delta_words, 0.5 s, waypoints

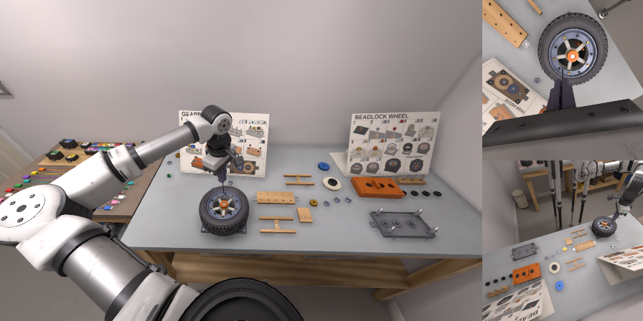R -66 443 402, 0 100 0, -53 0 -85, 2. Base. Head 0 42. Camera 626, 0 67 74, 100 0 0

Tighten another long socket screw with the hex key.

R left 11 near 33 ccw 66 close 2 B500500500
